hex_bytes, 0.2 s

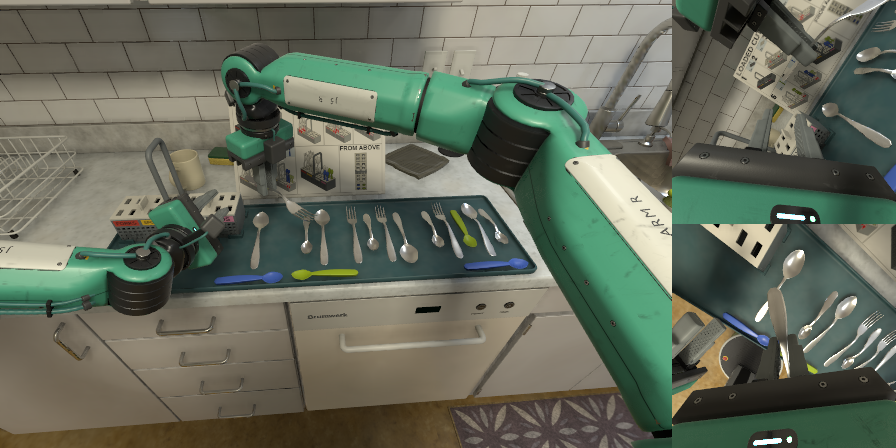R -134 347 504, -6 100 6, 64 0 76, 12. L -223 356 459, 14 17 98, 37 91 -21, 29. Base. Head -3 41. Camera 1446, 0 66 75, 100 0 0

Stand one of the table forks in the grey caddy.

800800800800800800F079DA8AE77288CA03A98C41800800800800800
